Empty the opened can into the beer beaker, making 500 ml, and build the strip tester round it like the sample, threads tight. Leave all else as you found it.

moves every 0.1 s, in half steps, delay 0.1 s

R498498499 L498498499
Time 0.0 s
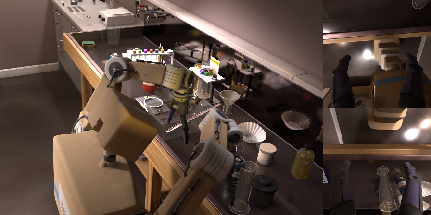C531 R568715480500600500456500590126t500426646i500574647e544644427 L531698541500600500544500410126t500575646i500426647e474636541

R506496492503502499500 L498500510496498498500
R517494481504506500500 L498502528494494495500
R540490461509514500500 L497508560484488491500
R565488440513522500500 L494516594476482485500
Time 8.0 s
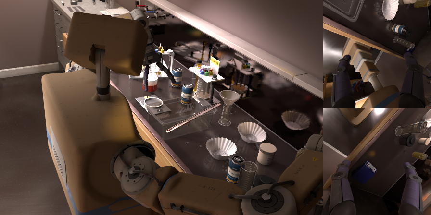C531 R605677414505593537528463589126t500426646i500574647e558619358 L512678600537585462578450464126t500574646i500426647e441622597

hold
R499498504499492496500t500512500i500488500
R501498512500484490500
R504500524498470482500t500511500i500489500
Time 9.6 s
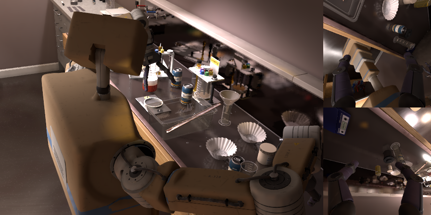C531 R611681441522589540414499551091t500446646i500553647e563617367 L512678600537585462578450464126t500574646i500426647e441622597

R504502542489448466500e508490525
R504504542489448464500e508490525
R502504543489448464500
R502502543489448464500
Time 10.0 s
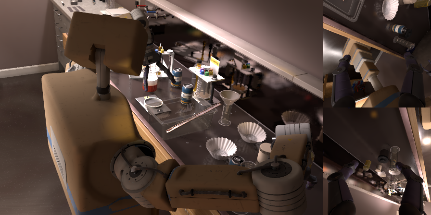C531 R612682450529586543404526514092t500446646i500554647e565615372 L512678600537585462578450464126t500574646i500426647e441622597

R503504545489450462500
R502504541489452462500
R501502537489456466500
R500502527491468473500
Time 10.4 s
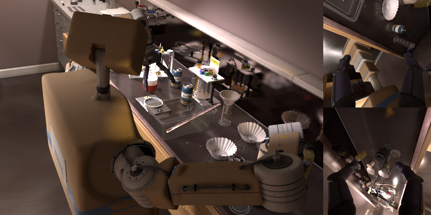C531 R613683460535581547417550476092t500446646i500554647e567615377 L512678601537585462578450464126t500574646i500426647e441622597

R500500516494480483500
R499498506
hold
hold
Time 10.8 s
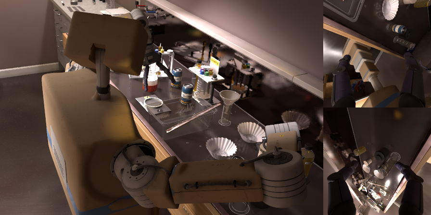C531 R614683464537579548426557464092t500446646i500554647e568615379 L512678601537585462578450464126t500574646i500426647e441622597

hold
hold
R499498496
R498500492
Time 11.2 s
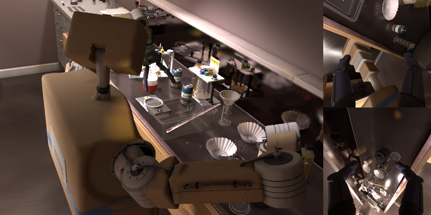C531 R614683464537579549426557464092t500446646i500554647e568615379 L512678600537585462578450464126t500574646i500426647e441622597

R498500490
hold
hold
hold
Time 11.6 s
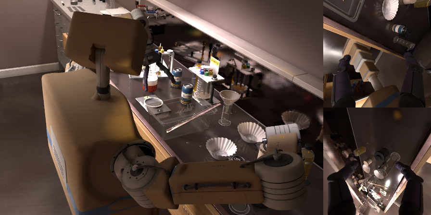C531 R614684463537579549426557464092t500446646i500554647e568615378 L512678600537585462578450464126t500574646i500426647e441622597

B500502502
B503511510
B506526523
B509540534
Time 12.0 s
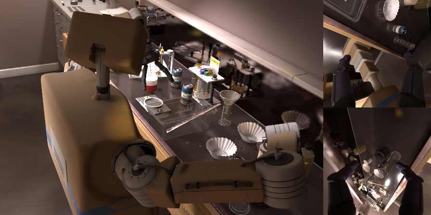C531 R613684471535579550427557462092t500446646i500554647e569615387 L507677605538585464580450466126t500574646i500426647e436622601

B510549541
B510549541
B509542536
R502498484502500500500 B507530526
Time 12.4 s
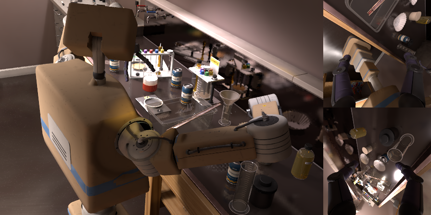C531 R605684507530579553432557454092t500446646i500554647e571615412 L486679629542585467583449475126t500574646i500426647e419622612

B503513512
hold
hold
hold
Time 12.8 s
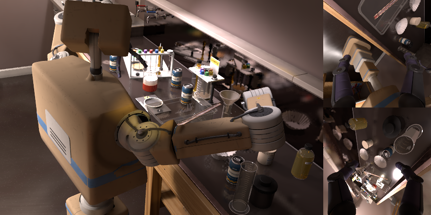C531 R603684514528579554433557452092t500446646i500554647e572616423 L480678633543585469583450477126t500574646i500426647e409622618

hold
hold
hold
hold
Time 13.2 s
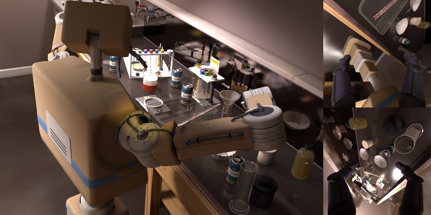C531 R603684516528579554433557452092t500446646i500554647e572615424 L479679634543585469583450478126t500574646i500426647e410622618

hold
R498498502500494494500
R497500512497486486500
R494504525494472476500
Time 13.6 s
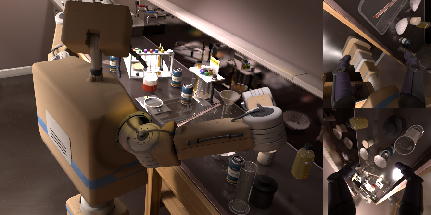C531 R603684516529578555436559450092t500446646i500554647e572615424 L480678633543585469583450478126t500574646i500426647e410622618

R492504535494462466500
R493506541493456458500
R493510545491456455500
R493512545491458453500
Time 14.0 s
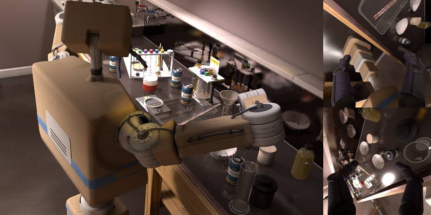C531 R602685524533574559469568433092t500446646i500554647e573616429 L480678634543585469583450478126t500574646i500426647e410622618

R491516547488456451500
R491520545488458451500e507522542
R493524545486460451500e507528542
R493532543484460449500
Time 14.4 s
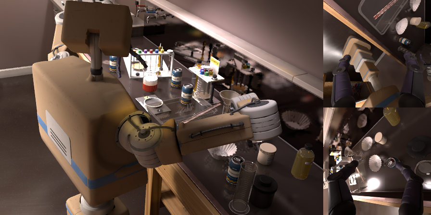C531 R601689535539567564516564424092t500446646i500554647e574618437 L479678634543585469583450478126t500574646i500426647e410622618

R493542541482462449500e505542546
R495560536480464447500e504550550
R496574530478468449500e502562554
R495594520472472452500e500580552
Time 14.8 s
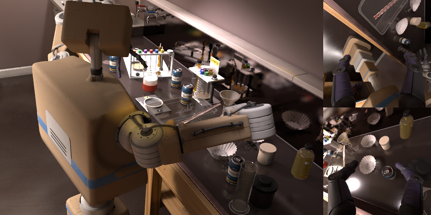C531 R600700544545560566556539427092t500446646i500554647e575626448 L479678634543585469583450478126t500574646i500426647e410622618

R497612510471476454500e497596546
R498606500475482464500e491584539
R498590496480488473500e486566535
R498560496489494487500e488542527
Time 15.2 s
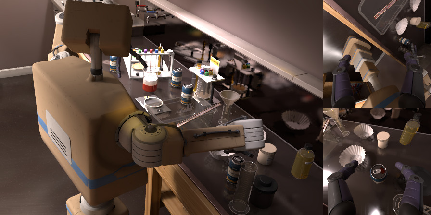C531 R600724547553559561575503433092t500446646i500554647e573646459 L480678634543585469583450478126t500574646i500426647e410622618

R498538496
R498516496
R500508496
R500502496
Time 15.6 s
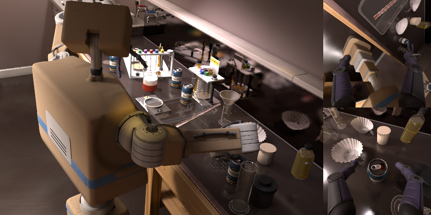C531 R600730547553559561575500434092t500446646i500554647e572649461 L479678634543585469583450478126t500574646i500426647e410622618

R500500496
hold
hold
R500500496
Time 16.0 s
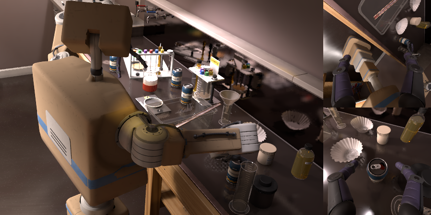C531 R600731547553559561575500434092t500446646i500554647e572650461 L479678634543585469583450478126t500574646i500426647e410622618

R502504496500498498500
R502514496
R504524496
R504540496
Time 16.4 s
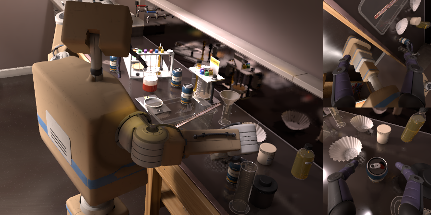C531 R600733546553559561576500435092t500446646i500554647e572651461 L479678634543585469583450478126t500574646i500426647e410622618

R500550496
R498546498
R500534496
R500518496
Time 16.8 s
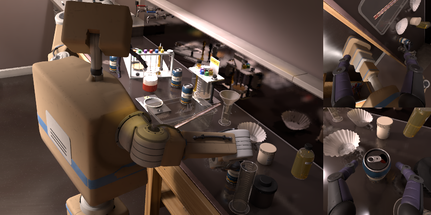C531 R601743547553559561576500435092t500446646i500554647e569658463 L480678634543585469583450478126t500574646i500426647e410622618

R500506496
hold
hold
hold
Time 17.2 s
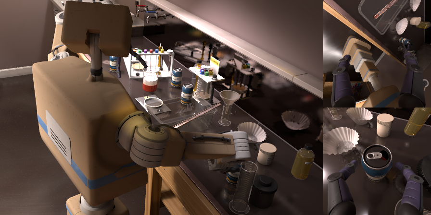C531 R601745546553559561576500435092t500446646i500554647e568660464 L479678634543585469583450478126t500574646i500426647e410622618

hold
Rt500508500i500495500
hold
Rt500506500i500495500
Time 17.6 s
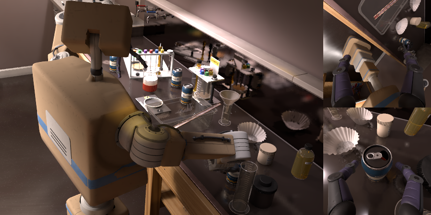C531 R601745546553559561576500435086t500449646i500552647e568660464 L480678634543585469583450478126t500574646i500426647e410622618

Rt500501500i500495500
Ri500495500
Ri500495500
Rt500502500i500495500
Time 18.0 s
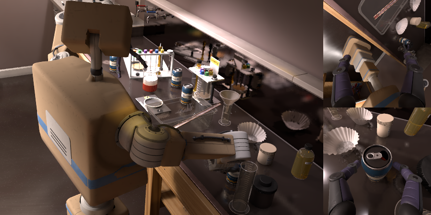C531 R601745546553559561576500435077t500452646i500546647e568660464 L480678634543585469583450478126t500574646i500426647e410622618

Rt500503500i500495500
Rt500504500i500495500
Rt500503500i500495500
Rt500504500i500495500
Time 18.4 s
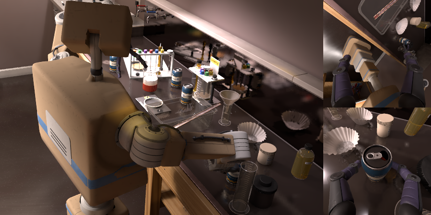C531 R601745546553559561576500435069t500456646i500541647e568660464 L480678634543585469583450478126t500574646i500426647e410622618

Rt500505500i500495500
Rt500505500i500495500
Rt500505500i500500501
Ri500493499
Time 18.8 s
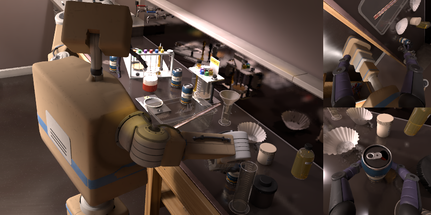C531 R601745546553559561576499435061t500460646i500537647e568660464 L480678634543585469583450478126t500574646i500426647e410622618

Rt500512498i500481496
Rt500519496i500469491
Rt500522495i500468490
Rt500523495i500467490
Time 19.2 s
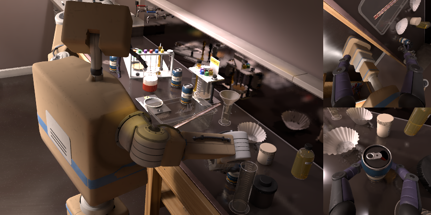C531 R601745546553559561576500435057t500462646i500535646e568660464 L480678634543585469583450478126t500574646i500426647e410622618

R498494496
R498488496
R500466498502500500500
R500442498
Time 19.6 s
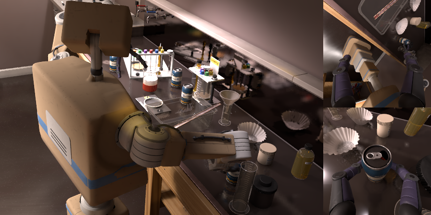C531 R600744546553559561576500435057t500462646i500535646e569660464 L480678634543585469583450478126t500574646i500426647e410622618

R500418496500496500500
R498398496500492500500
R490388499500488500500
R478392502500484500500
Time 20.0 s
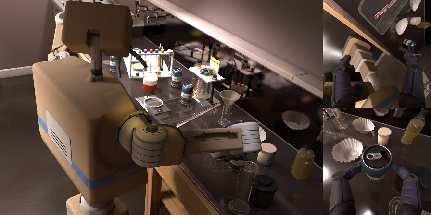C531 R600724546550558564579500439057t500462646i500535646e574644457 L480678634543585469583450478126t500574646i500426647e410622618

R456398507500482500500
R437412515500480500500
R423432522500480500500
R421452524500480500500
